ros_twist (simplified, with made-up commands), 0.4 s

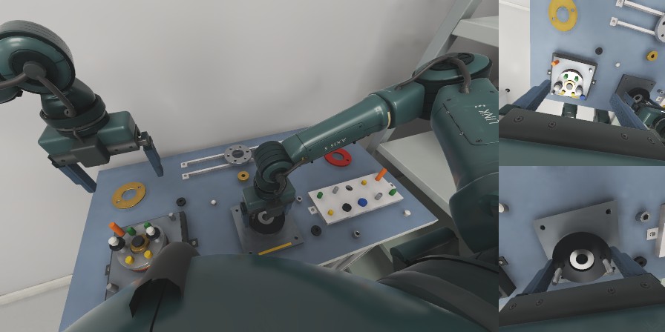R 328 -145 56, 0 0 -100, 0 -100 0, 100. L 401 124 239, 0 0 -100, 0 -100 0, 110. Base. Camera 105 -25 529, 64 -21 -74, -32 -95 0

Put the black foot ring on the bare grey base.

right_twist: {linear: {x: 0.000, y: 0.000, z: -0.061}, angular: {x: 0.00, y: 0.00, z: 0.00}}
right_gripper: {position: 0.090}
left_twist: {linear: {x: 0.000, y: 0.000, z: 0.000}, angular: {x: 0.00, y: 0.00, z: 0.00}}
left_gripper: {position: 0.110}
cmd_vel: {linear: {x: 0.000, y: 0.000}, angular: {z: 0.000}}
